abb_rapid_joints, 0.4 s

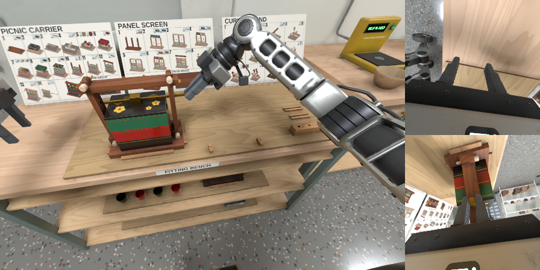R joints 66 25 -47 73 95 -84 128, 545 -51 179, 0 71 -70, -100 0 -1, 14. L joints 88 56 -83 69 -93 94 -77, 519 410 134, 0 0 -100, 100 0 0, 52. Torso joints 373. Base. Head -10 46. Camera 119 -14 447, 68 -12 -72, -17 -98 0
T_ROB_R: MoveAbsJ [66.5,24.9,-47.2,72.9,94.5,-83.8,128.5], vmax, fine, tool0;
T_ROB_R: g_MoveTo 13.6;
T_ROB_L: MoveAbsJ [87.8,55.7,-83.2,68.9,-92.7,94.1,-76.9], vmax, fine, tool0;
T_ROB_L: g_MoveTo 52.1;
Set_torso [373.2];
Set_base [0.0,0.0,0.0];
Set_head [-10.0,46.0];

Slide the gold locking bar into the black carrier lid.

T_ROB_R: MoveAbsJ [66.6,24.3,-47.4,72.5,94.3,-83.5,128.6], vmax, fine, tool0;
T_ROB_R: g_MoveTo 0.0;
Set_base [-0.1,0.1,0.0];
Set_head [-10.1,46.0];
